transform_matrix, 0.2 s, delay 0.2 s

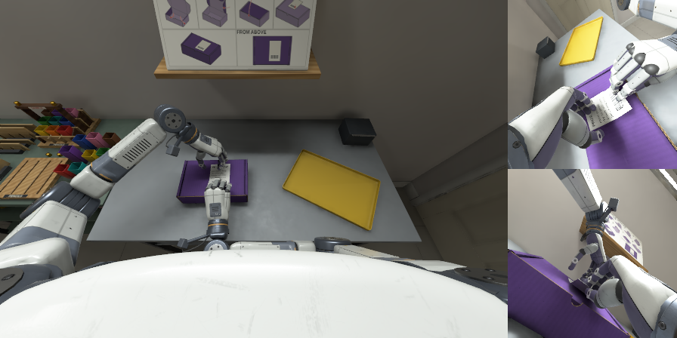R 396 129 891, 85 2 -52, 52 9 85, 0, tips 15 41 123, 21 51 125, 4 50 125, -12 46 120, -28 49 109. L 470 156 900, -10 14 -99, -10 98 15, 40, tips 15 -19 125, 21 -74 125, 4 -74 125, -12 -74 121, -28 -77 109. Base. Head 0 57. Camera 120 0 1427, 54 0 -84, 0 -100 0
right matrix: -0.066 0.520 0.852 0.396 0.996 0.091 0.022 0.129 -0.067 0.849 -0.524 0.891; gripper: 0.000; thumb: 0.015 0.041 0.123; index: 0.021 0.051 0.125; middle: 0.004 0.050 0.125; ring: -0.012 0.046 0.120; little: -0.028 0.049 0.109
left matrix: -0.990 -0.099 -0.103 0.470 -0.113 0.984 0.137 0.156 0.088 0.148 -0.985 0.900; gripper: 0.040; thumb: 0.015 -0.019 0.125; index: 0.021 -0.074 0.125; middle: 0.004 -0.074 0.125; ring: -0.012 -0.074 0.121; little: -0.028 -0.077 0.109
base: 0.000 0.000 0.000
head: -0.001 1.000

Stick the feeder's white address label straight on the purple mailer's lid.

right matrix: -0.065 0.521 0.851 0.396 0.996 0.091 0.021 0.129 -0.066 0.849 -0.524 0.891; thumb: 0.014 0.056 0.117; index: 0.020 0.041 0.121; middle: 0.005 0.045 0.121; ring: -0.012 0.045 0.119; little: -0.028 0.050 0.109
left matrix: -0.990 -0.099 -0.102 0.471 -0.113 0.984 0.136 0.156 0.087 0.146 -0.985 0.880; middle: 0.004 -0.073 0.125
